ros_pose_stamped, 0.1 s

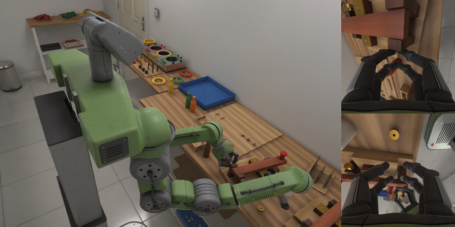R 534 -309 109, 12 48 -87, -99 11 -8, 28, tips 18 -26 146, 18 18 145, -18 19 145, -18 -19 145. L 552 -117 94, 50 -13 -86, -83 20 -51, 8, tips 18 12 145, 18 -12 145, -18 -6 145, -18 4 145. Base. Camera -140 -634 961, 44 67 -59, 85 -52 4
right_pose: {position: {x: 0.5335, y: -0.3094, z: 0.1090}, orientation: {x: -0.654, y: 0.712, z: 0.139, w: 0.214}}
right_gripper: {position: 0.0284}
right_thumb: {thumb_x: 0.0185, thumb_y: -0.0260, thumb_z: 0.1457}
right_index: {index_x: 0.0184, index_y: 0.0184, index_z: 0.1450}
right_middle: {middle_x: -0.0184, middle_y: 0.0187, middle_z: 0.1449}
right_ring: {ring_x: -0.0184, ring_y: -0.0187, ring_z: 0.1451}
left_pose: {position: {x: 0.5516, y: -0.1170, z: 0.0943}, orientation: {x: -0.595, y: 0.759, z: -0.211, w: 0.161}}
left_gripper: {position: 0.0081}
left_thumb: {thumb_x: 0.0184, thumb_y: 0.0118, thumb_z: 0.1455}
left_index: {index_x: 0.0184, index_y: -0.0123, index_z: 0.1454}
left_middle: {middle_x: -0.0184, middle_y: -0.0064, middle_z: 0.1449}
left_ring: {ring_x: -0.0184, ring_y: 0.0038, ring_z: 0.1448}
base: {forward: 0.0000, left: 0.0000, turn_left: 0.000}

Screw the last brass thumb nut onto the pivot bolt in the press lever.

right_pose: {position: {x: 0.5377, y: -0.3138, z: 0.1029}, orientation: {x: -0.649, y: 0.737, z: 0.109, w: 0.157}}
right_gripper: {position: 0.0358}
right_thumb: {thumb_x: 0.0185, thumb_y: -0.0256, thumb_z: 0.1462}
right_index: {index_x: 0.0184, index_y: 0.0256, index_z: 0.1468}
right_middle: {middle_x: -0.0184, middle_y: 0.0256, middle_z: 0.1467}
right_ring: {ring_x: -0.0184, ring_y: -0.0254, ring_z: 0.1469}
left_pose: {position: {x: 0.5516, y: -0.1170, z: 0.0944}, orientation: {x: -0.595, y: 0.759, z: -0.211, w: 0.161}}
left_gripper: {position: 0.0000}
left_thumb: {thumb_x: 0.0184, thumb_y: -0.0033, thumb_z: 0.1384}
left_index: {index_x: 0.0184, index_y: 0.0095, index_z: 0.1349}
left_middle: {middle_x: -0.0184, middle_y: 0.0155, middle_z: 0.1329}
left_ring: {ring_x: -0.0184, ring_y: -0.0172, ring_z: 0.1326}
base: {forward: -0.0001, left: -0.0001, turn_left: 0.000}
